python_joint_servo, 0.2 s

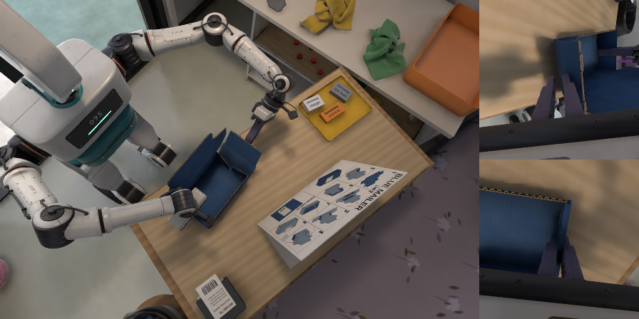R joints 115 9 -122 73 -57 73 55, 529 -54 37, 1 0 -100, -5 -100 0, 8. L joints 99 52 -101 64 -38 83 5, 543 253 96, -3 -71 -70, -4 -70 71, 14. Torso joints 208. Base. Camera 698 -98 1113, -13 27 -95, 82 57 5
right.servo_j([2.002, 0.151, -2.137, 1.270, -1.001, 1.271, 0.956])
right.gripper.move(0.008)
left.servo_j([1.725, 0.911, -1.759, 1.112, -0.671, 1.457, 0.088])
left.gripper.move(0.014)
torso.move(0.208)
base.move(0.000, 0.000, 0.000)

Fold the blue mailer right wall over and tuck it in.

right.servo_j([1.989, 0.149, -2.140, 1.267, -1.000, 1.263, 0.954])
right.gripper.move(0.004)
left.servo_j([1.728, 0.904, -1.756, 1.143, -0.675, 1.431, 0.116])
left.gripper.move(0.040)
